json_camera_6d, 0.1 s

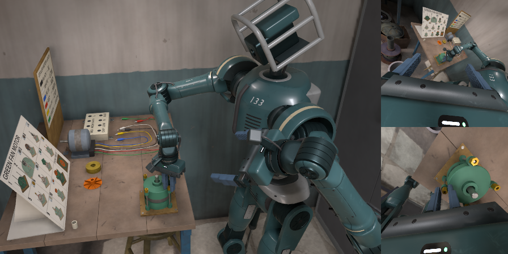R -78 217 1333, -1 86 51, -89 -24 39, 18. L 87 64 811, -65 4 76, 49 -74 46, 110. Base. Camera 973, 0 -86 -51
{"right": {"position": [-0.078, 0.217, 1.333], "rotation": [-0.458, 0.449, -0.767, -0.889, -0.240, 0.390], "gripper": 0.018}, "left": {"position": [0.087, 0.064, 0.811], "rotation": [-0.583, -0.673, -0.454, 0.494, -0.738, 0.460], "gripper": 0.110}, "base": [0.000, 0.000, 0.000]}

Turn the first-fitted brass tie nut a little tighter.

{"right": {"position": [-0.077, 0.217, 1.333], "rotation": [-0.020, 0.509, -0.861, -1.000, -0.020, 0.011], "gripper": 0.018}, "left": {"position": [0.087, 0.064, 0.811], "rotation": [-0.583, -0.674, -0.454, 0.493, -0.738, 0.461], "gripper": 0.110}, "base": [0.000, 0.000, 0.000]}
